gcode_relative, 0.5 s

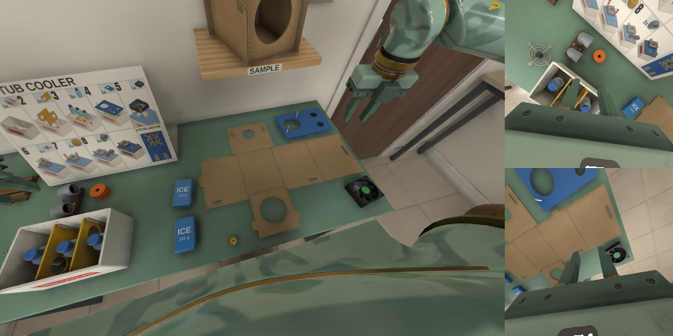R 402 -374 214, 2 -1 -100, -28 -96 0, 34. L 399 388 211, 27 12 -95, 41 -91 0, 34. Base. Camera 147 -18 519, 50 -15 -85, -28 -96 0

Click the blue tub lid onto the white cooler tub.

T1 G91 G1 X34.5 Y-8.0 Z-32.5 A0.0 B0.0 C0.0 S75.6
